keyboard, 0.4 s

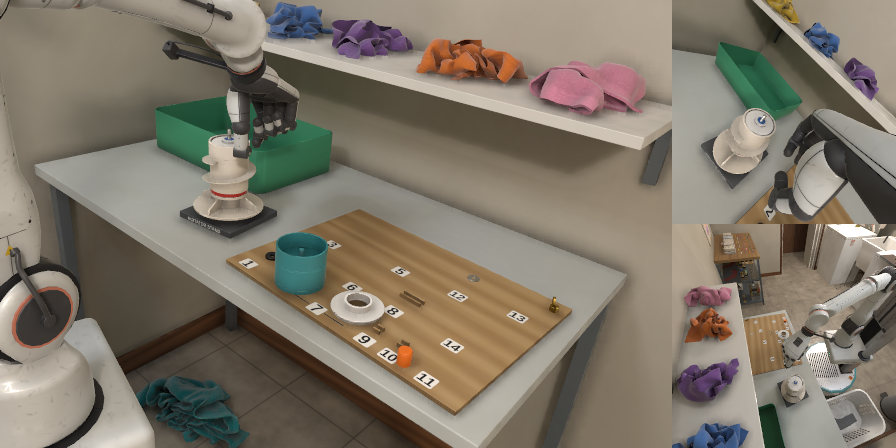R -128 382 1050, 1 100 4, 26 -4 96, 16, tips 24 40 155, 24 93 157, 9 61 105, -14 57 94, -31 55 85. Base. Camera 572, 4 44 90, 100 -8 0

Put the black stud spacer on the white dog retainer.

> d36 f53 s59 q7 x1
